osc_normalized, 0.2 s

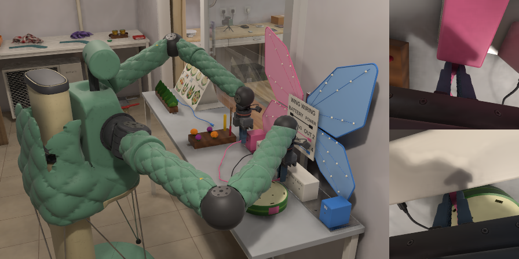R 518 -590 55, 0 0 -100, -31 -95 0, 10. L 626 -257 54, 0 0 -100, -31 -95 0, 10. Base. Camera -517 -1470 859, 53 74 -41, 81 -59 -2

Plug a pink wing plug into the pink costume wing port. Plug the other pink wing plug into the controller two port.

[0.023, -0.013, 0.000, 0.000, 0.000, 0.000, 0.99, 0.025, -0.005, 0.003, 0.000, 0.000, 0.000, 1.00, 0.000, 0.000, 0.000]
